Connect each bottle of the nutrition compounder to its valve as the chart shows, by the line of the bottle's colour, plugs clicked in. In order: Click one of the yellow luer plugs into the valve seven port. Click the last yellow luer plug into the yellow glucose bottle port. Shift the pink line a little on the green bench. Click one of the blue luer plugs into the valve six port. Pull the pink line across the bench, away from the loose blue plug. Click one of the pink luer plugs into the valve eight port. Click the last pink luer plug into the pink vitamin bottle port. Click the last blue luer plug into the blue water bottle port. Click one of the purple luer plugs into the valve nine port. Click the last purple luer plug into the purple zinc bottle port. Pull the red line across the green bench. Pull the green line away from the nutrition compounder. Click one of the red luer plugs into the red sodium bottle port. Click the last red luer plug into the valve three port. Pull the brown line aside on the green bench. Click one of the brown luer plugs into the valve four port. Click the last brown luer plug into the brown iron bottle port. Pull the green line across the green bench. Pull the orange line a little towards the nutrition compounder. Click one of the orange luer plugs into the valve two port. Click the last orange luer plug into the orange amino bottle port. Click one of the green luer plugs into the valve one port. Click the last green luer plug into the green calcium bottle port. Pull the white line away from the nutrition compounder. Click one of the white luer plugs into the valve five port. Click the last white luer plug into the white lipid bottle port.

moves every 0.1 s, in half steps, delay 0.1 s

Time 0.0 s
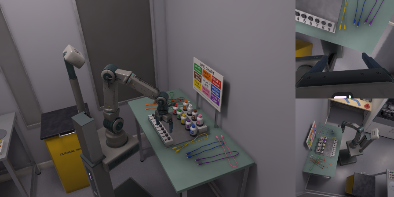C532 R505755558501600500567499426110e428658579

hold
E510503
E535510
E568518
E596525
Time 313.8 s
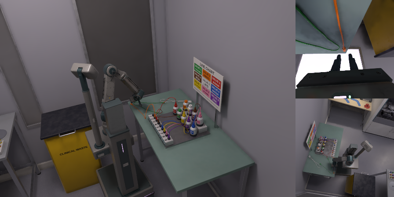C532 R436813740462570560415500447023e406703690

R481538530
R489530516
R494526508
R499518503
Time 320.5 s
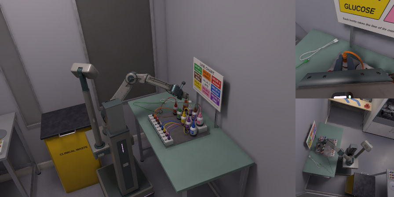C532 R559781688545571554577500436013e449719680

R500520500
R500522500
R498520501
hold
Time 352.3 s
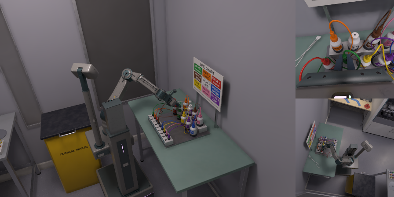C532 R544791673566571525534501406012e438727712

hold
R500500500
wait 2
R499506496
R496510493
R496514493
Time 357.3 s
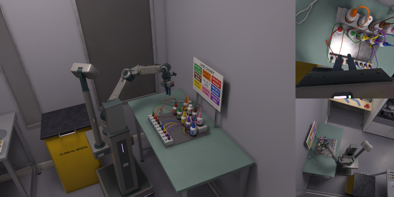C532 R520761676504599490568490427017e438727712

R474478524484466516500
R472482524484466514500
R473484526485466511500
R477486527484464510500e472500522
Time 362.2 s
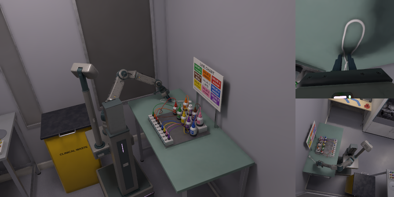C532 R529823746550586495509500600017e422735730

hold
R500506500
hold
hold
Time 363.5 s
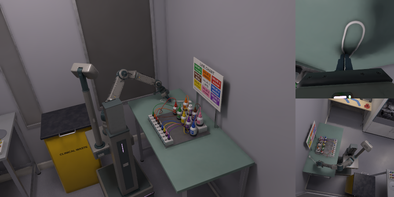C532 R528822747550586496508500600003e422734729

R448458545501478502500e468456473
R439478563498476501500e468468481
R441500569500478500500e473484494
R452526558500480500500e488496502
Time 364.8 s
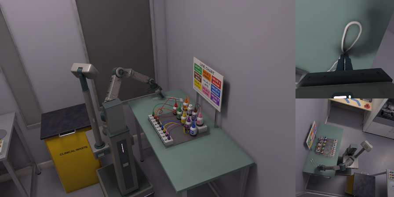C532 R512821764550586508484500599003e415726725

hold
hold
R496494499
R489482498
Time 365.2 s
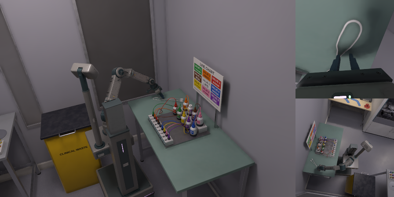C532 R512821764550586508484500599028e415726725

R480464496
R473448494
R482444491498506501497
R506446487496516499500
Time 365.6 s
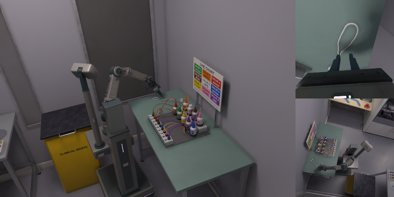C532 R508813763550586508484500599028e411722722

R541454484494526496500
R568460483496530493500
R588468485501532491500e534546537
R597472488506530487500
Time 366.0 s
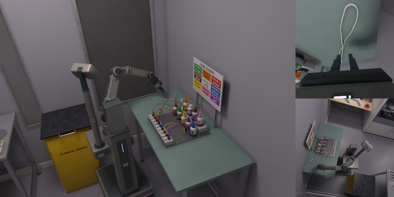C532 R517804760553585496502503600025e410724724

R599482492506528485500
R598492490502528482500
R593506488500528481500
R584516486496528482500
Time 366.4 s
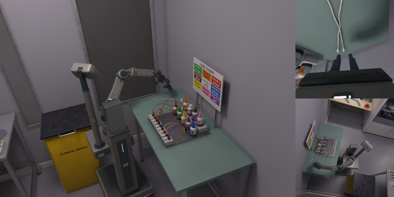C532 R537801758560579487523499597025e421736731

R567522486494528483500
R547528490493524485500
R526532495492516490500
R511534496496508495500
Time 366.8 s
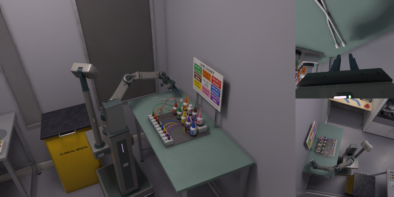C532 R550806755564572472540500592025e431752737

R502532499
R498522501
R498514501
hold
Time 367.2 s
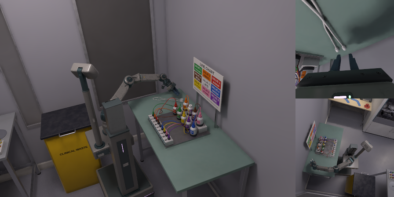C532 R550812755564571470542500591025e432757739

hold
hold
R507508496500492500500
R512518492500486500500e498498501
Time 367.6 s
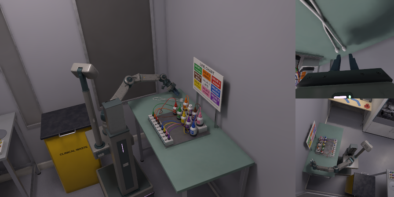C532 R550813755564571471542500591025e432757739

R517524488500484500500
R516522492500482500500
R518520490500482500500
R514518491500482500500
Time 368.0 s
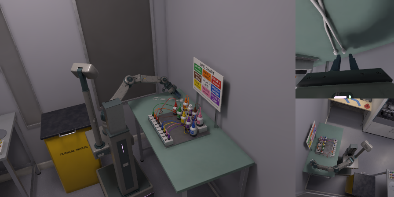C532 R554818753568571479529500596025e433756737

R512516492500486500500
R510516492500490500500
R507520496
R506520498
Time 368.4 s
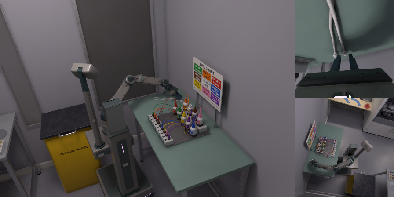C532 R556821751569571484522500598025e434754736

R502518499
R500514500500500500491
R500508500
R500506500
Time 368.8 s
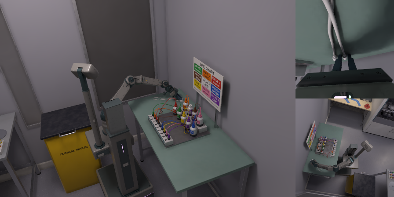C532 R557824752569571485522500598016e435756736

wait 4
R500504500500500500484
R500502500
hold
hold
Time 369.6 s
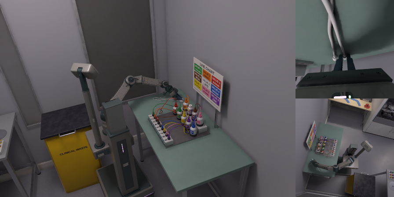C532 R557824752570570485521500598012e435756736

hold
hold
R497482497503508503500
R494458494506516506500
R483430487512524511500
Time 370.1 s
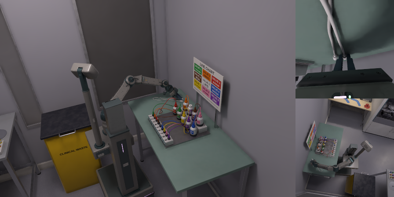C532 R556822751568571483525499597012e435756736

R469416477516530511500
R455410467519532513500
R446414459521532512500e468434475
R442418452523532513500e462428469
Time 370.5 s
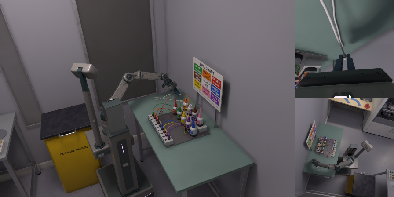C532 R549805746558579479544490589012e433745732

R437420445527530512500e457422462
R435422440529526509500
R434428436529524509500
R436432431531522511500
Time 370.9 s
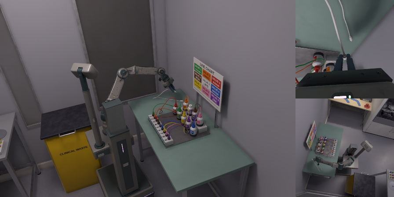C532 R537788735549586485562478575012e424729724

R439436426531520511500
R440440423533520510500
R440446421535518511500e457432405
R445452417535516511500
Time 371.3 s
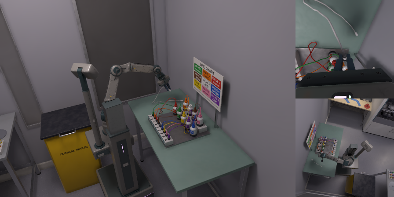C532 R524775720542591499574467559012e414712707

R448458414535516511500
R450464415536514513500
R453470412536514513500
R457476409536514513500
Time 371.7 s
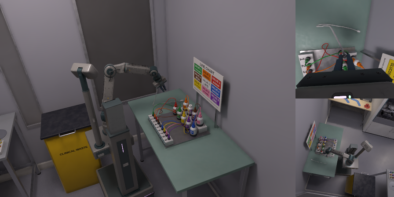C532 R513767702535591519582460541012e406701684

R458482408537514515500
R461490410535514516500
R464498407533514516500
R466504406533514516500
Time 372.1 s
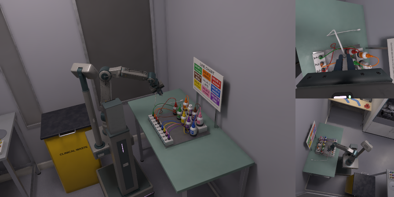C532 R504764680529586541590461519012e400697660

R468510405534516518500
R470518407532520519500
R473526408529522518500
R476534409527524518500
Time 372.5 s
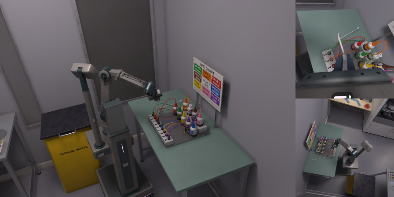C532 R498767663526579555595469501012e403697663

R479538414525526519500
R484544421521528518500
R484548427518530517500
R487550437516534516500
